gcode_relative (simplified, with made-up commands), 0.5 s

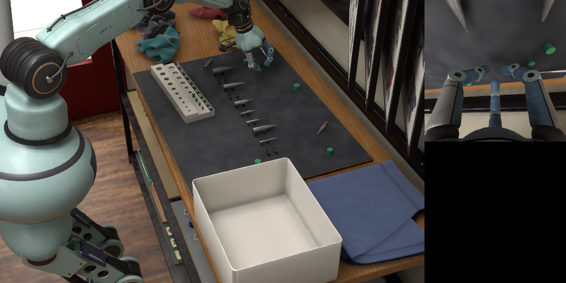R 683 271 63, 34 -7 -94, 63 76 17, 24, tips 0 -20 146, 18 10 147, -17 10 146. Base. Camera -40 -1353 1151, 25 74 -62, 94 -34 -3

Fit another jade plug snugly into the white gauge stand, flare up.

G91 G1 X0.0 Y0.0 Z0.0 A0.0 B0.0 C0.0 S24.8
M100 (base) 3.5 64.1 0.0
